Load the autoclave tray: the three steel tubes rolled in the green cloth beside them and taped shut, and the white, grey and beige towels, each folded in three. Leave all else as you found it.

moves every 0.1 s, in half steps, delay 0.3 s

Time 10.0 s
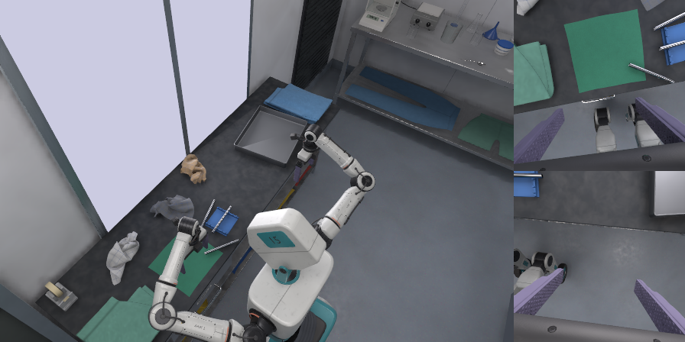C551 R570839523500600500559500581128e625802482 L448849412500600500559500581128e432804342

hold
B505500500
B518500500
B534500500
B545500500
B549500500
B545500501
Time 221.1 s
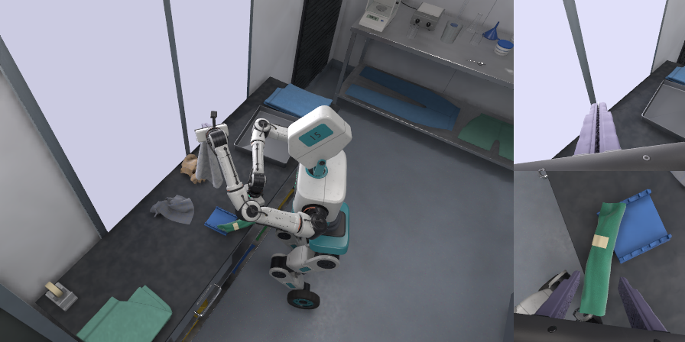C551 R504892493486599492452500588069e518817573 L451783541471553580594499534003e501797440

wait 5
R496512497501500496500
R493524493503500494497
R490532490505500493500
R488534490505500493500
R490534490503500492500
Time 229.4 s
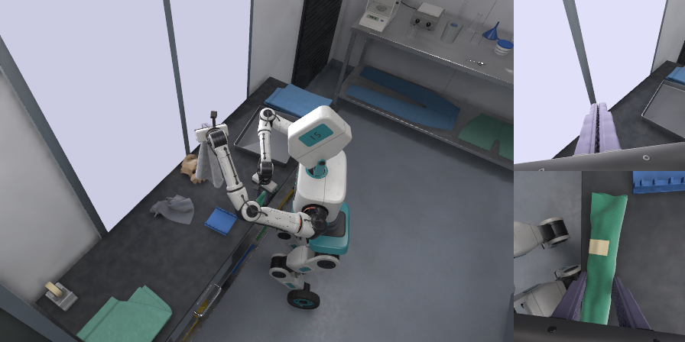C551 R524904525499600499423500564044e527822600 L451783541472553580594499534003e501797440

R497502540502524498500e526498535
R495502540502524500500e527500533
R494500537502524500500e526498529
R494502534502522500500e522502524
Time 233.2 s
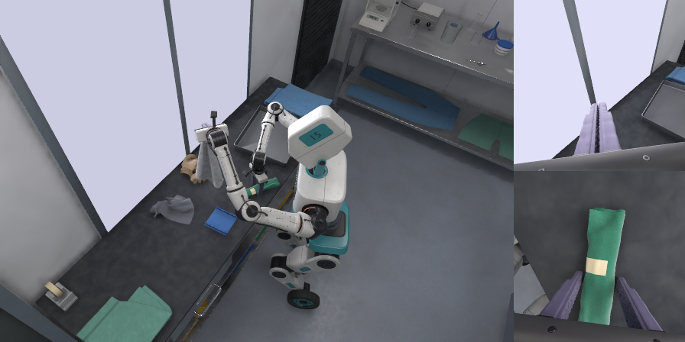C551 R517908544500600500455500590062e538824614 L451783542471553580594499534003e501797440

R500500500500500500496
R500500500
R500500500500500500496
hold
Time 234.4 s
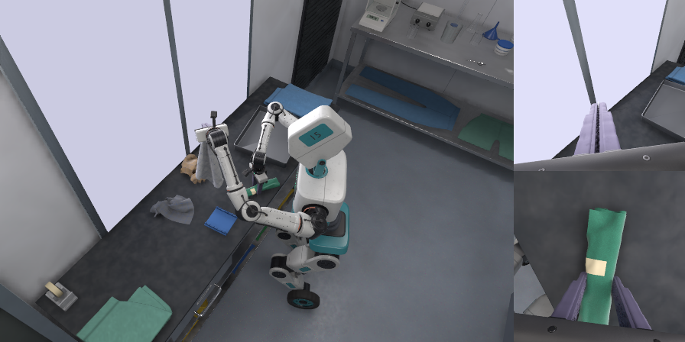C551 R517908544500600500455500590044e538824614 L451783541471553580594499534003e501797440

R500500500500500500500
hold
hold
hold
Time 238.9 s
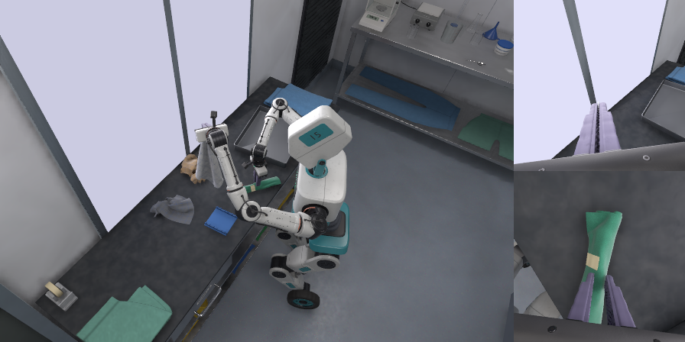C551 R517901551500600500461500592015e543821619 L451783541471553580594499534003e501797440

R497496516500510500497e513492508
R494494521500514500500
R494494525500516500497
hold
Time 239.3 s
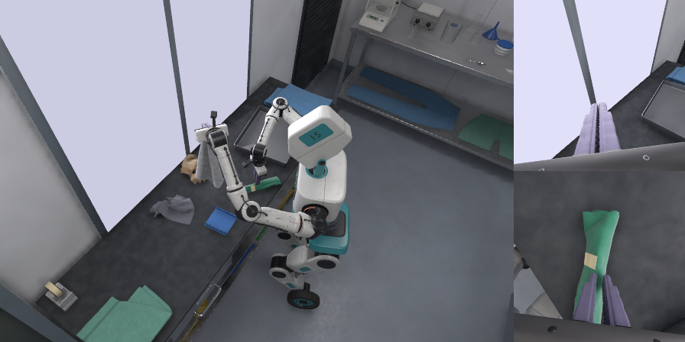C551 R516901552500600500464500593007e544821620 L451783541471553580594499534003e501797440

R499498506
R500500500500500500500
R500500500500500500520
R501496496500496500500
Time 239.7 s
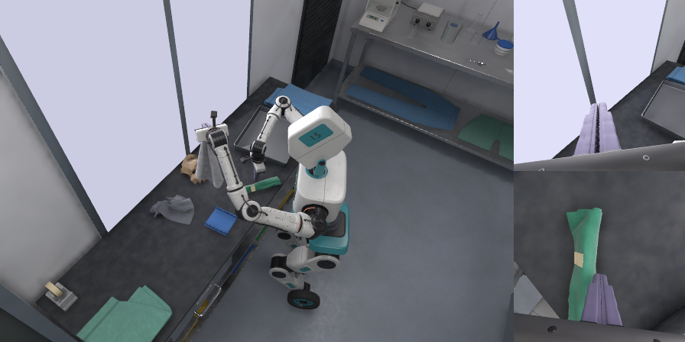C551 R515900556500600500472500596000e548820622 L451783542471553580594499534003e501797440

R504488490500494500540
R504486487500492500500
R505488485500490500537
R507492481500490500500
R510498479500490500510
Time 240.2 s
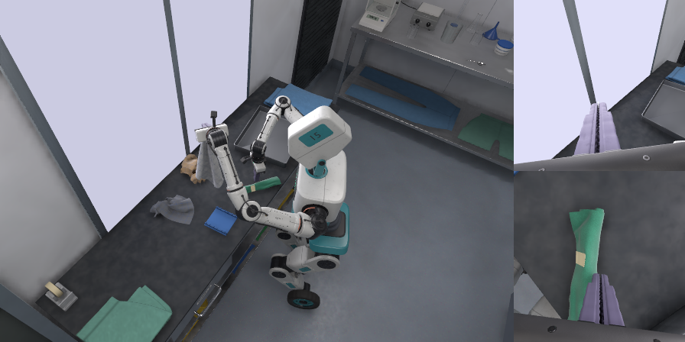C551 R516899555500600500470500595013e547820622 L451784542471553580594499534003e501797440

R507504481500492500500
R505506485500494500500
R504510490
R503518496
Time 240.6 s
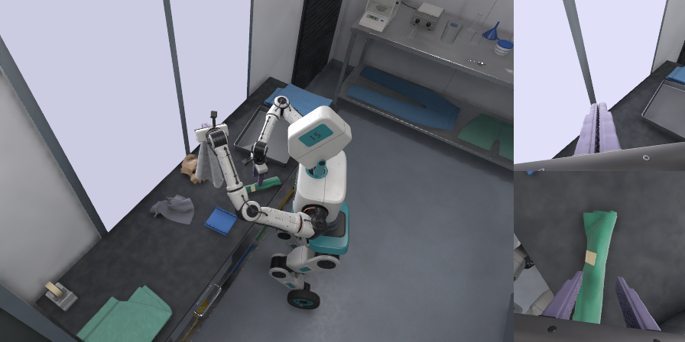C551 R517897551500600500463500593060e545819620 L451784541471553580594499534003e501797440

R500526500
R500532500
R500532500
R500528500
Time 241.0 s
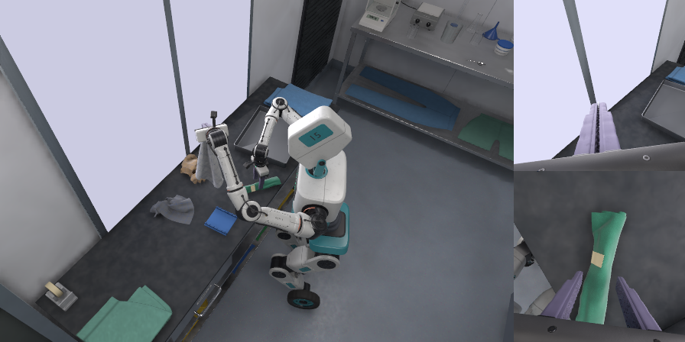C551 R518899549500600500460499592060e543820619 L451783541471553580594499534003e501797440

R500520500
R500512502
R500508500
R500506500
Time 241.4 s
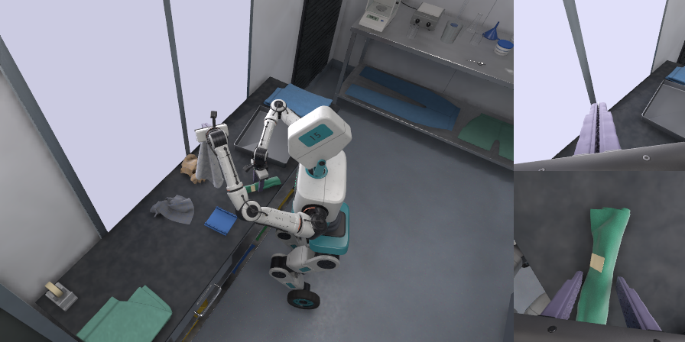C551 R518906549500600500461500592060e542824618 L451783541471553580594499534003e501797440

hold
hold
R500500500500500500460
R500500500500500500460
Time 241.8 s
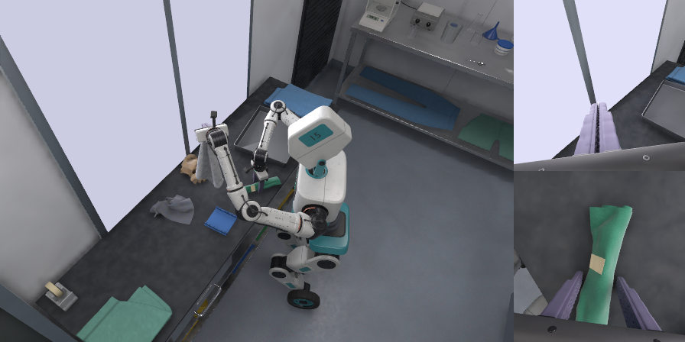C551 R518908549500600500461500592060e542825618 L451783542471553580594499534003e501797440

R500500500500500500460
R500500500500500500460
R500500500500500500490
R501506504502500498491
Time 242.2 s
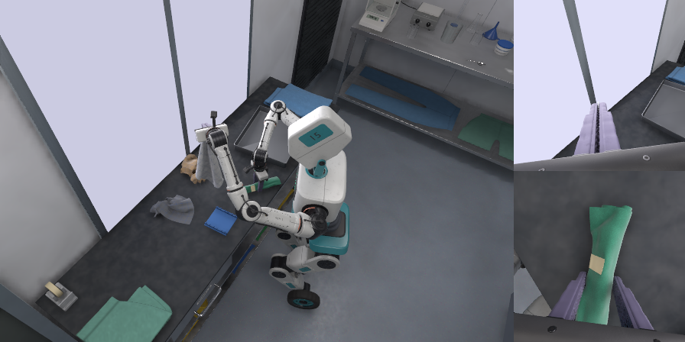C551 R518908549500600500461500592037e542825618 L451784541471553580594499534003e501797440

R501510504500500498491
R502508502500500500490
R500502500500500500490
R500504502500500500491
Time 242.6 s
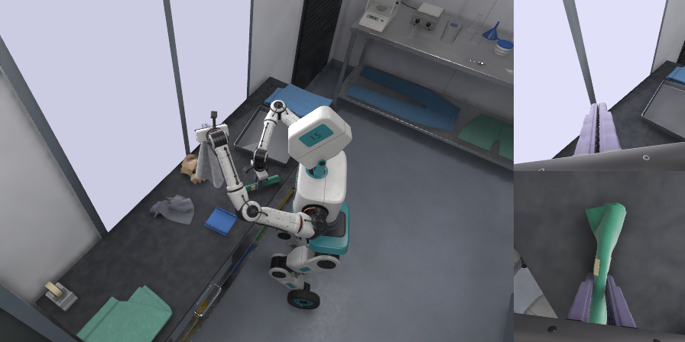C551 R518908549500600500460500592020e542824618 L451784541471553580594499534003e501797440

R502502502500500500491
R502504502502500500491
hold
hold
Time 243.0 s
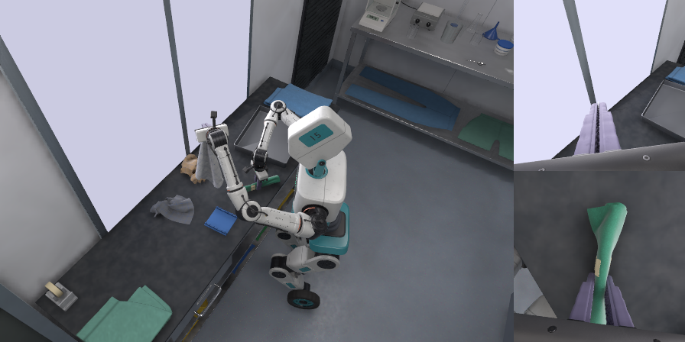C551 R518908548500600499460500592017e542825618 L451783541471553580594499534003e501797440

hold
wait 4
R501498504
R501494504
R499490504
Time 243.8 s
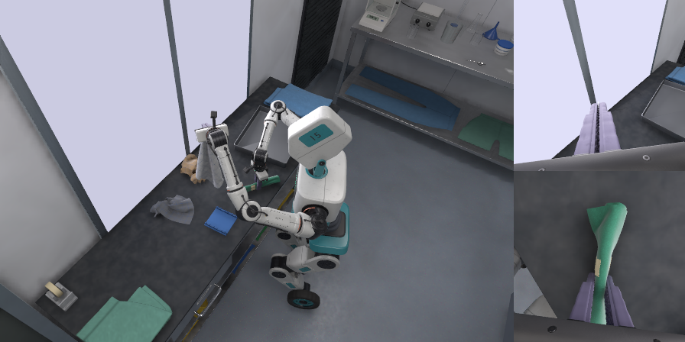C551 R518908548500600500460500592017e542825618 L451783541471553580594499534003e501797440

R497488506
R497486508500502500500
R496486511500504500500e509486506
R495486515500508500500
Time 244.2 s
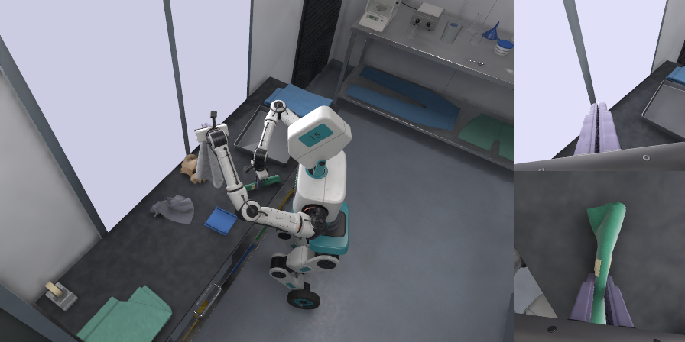C551 R518907549500600500460500592017e542824619 L451784542471553580594499534003e501797440

R495488519500512500500
R492488523500514500500
R492488525500516500500
R493488527500516500500
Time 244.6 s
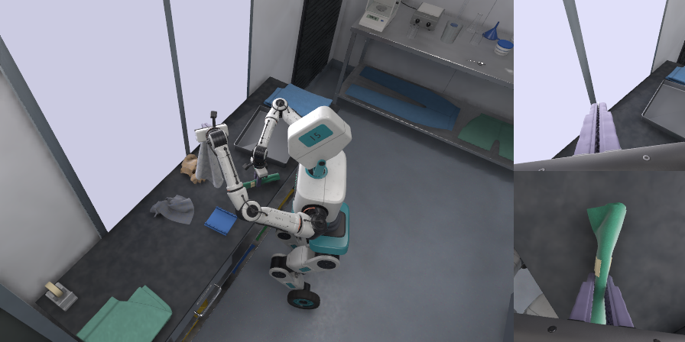C551 R517904552500600500463500593017e544822620 L451784541471553580594499534003e501797440

R493486529500516500500
R493484529500516500500
R493484529500518500500
R491482531500522500500
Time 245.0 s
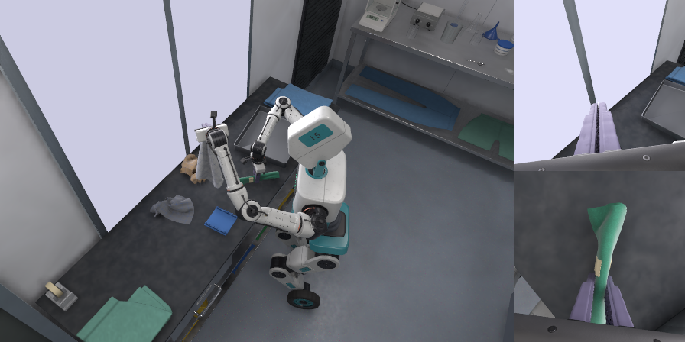C551 R516902557500600500474500597017e549822623 L451783542471553580594499534003e501797440

R490480535500522500500
R490478537502522498500
R492478537502524498500
R491478539500526500500
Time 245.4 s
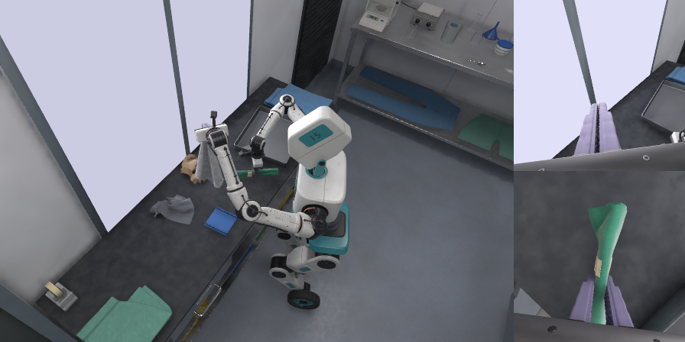C551 R514898564500600500488500599017e554821627 L451783542471553580594499534003e501797440

R495480542500524500500
R497482542500522500500e529490511
R497482542500522500500
R501484543500520500500
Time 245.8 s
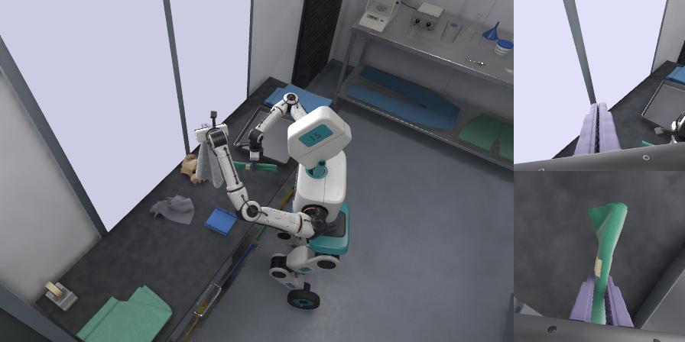C551 R511894572500600500507500600017e559820630 L451784541471553580594499534003e501797440

R507488544502516500500
R512492547502514500500
R518492552500514500500
R526492559500512500500
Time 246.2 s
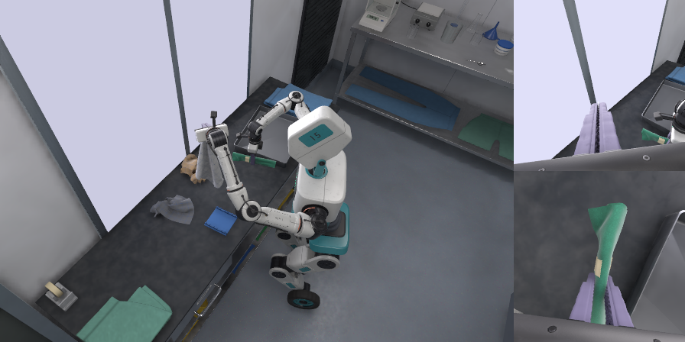C551 R511890581500600500523500597017e566819632 L451784541471553580594499534003e501797440

R533494567500510500500
R537496571500510498500
R536496573500510498500
R539496571502506498500
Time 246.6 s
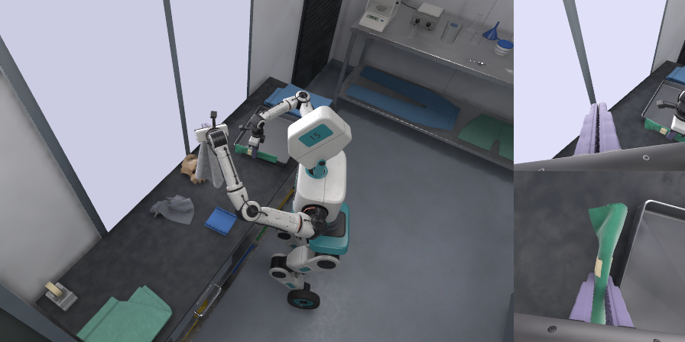C551 R514889593500600500533500595017e577821636 L451784542472553580594499534003e501797440

R537496569502504500500
R535502569500504500500
R533510569500504500500
R533516567
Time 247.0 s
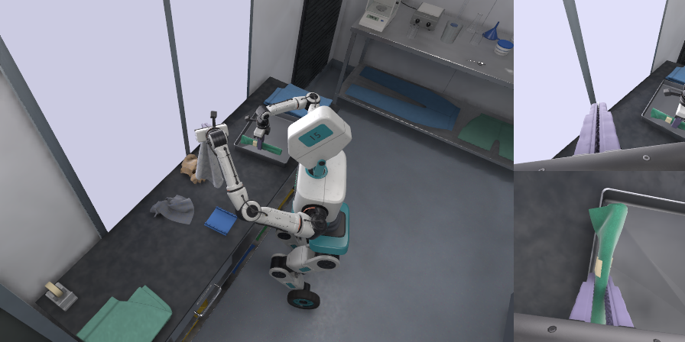C551 R522888609500600500538500592017e591826638 L451784542472553580594499534003e501797440

R533522567502502498500
R531524566
R532526564
R530524562500502500500
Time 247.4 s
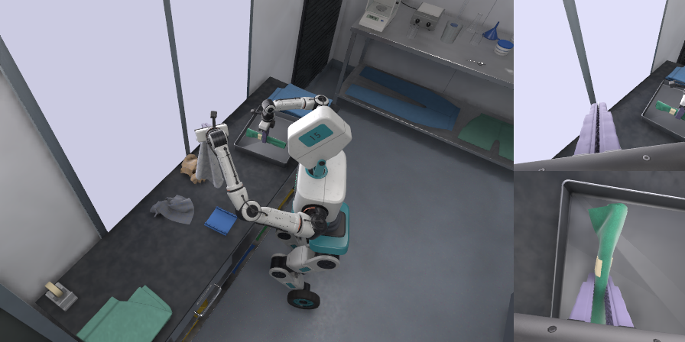C551 R529890624500600500541501591017e603829637 L451784542472553580594499534003e501797440

R529518558e526512490
R527514555e519514493
R525510555
R525508553
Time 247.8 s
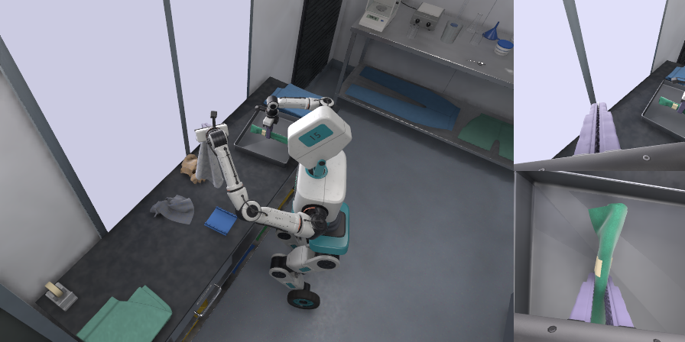C551 R536896638500600500542500591017e611831636 L451783542471553580594499534003e501797440

R524506549
R520504540
R515502531
R508500515
